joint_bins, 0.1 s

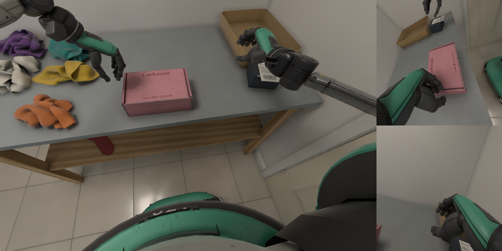R joints 4 73 -13 124 -5 -35 98, 555 -291 974, 65 25 -72, 76 -26 60, 35, tips 15 22 125, 21 72 126, 4 72 126, -13 72 122, -27 74 109. L joints 90 42 -85 79 105 -70 -34, 551 142 928, -16 12 -98, -34 93 17, 15, tips 15 -32 124, 21 -62 126, 4 -62 126, -12 -63 122, -27 -65 109. Torso joints 249. Base. Camera 122 -15 1285, 49 -12 -86, -20 -98 2

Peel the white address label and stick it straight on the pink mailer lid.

102 116 145 130 97 126 135 93 128 128 128 128 128 128 128 128 128 128 128 128 128 128 128 128 128 128 128 128 128 128 42 128 128 128 128 128 128 128 128 128 128 128 128 128 128 128 128 128 128 128
